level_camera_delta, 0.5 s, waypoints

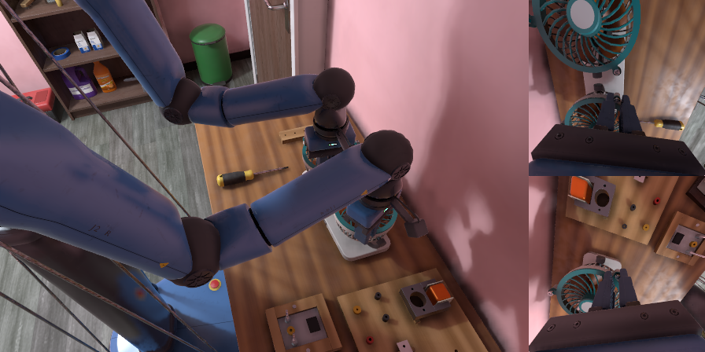R 148 625 364, 0 100 0, -73 0 -69, 14. L 91 625 532, 0 100 0, -99 0 -14, 14. Base. Camera 768, -6 76 64, 100 8 0

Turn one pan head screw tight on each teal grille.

R500500501500389500486 L500500499500389500486 B500500500
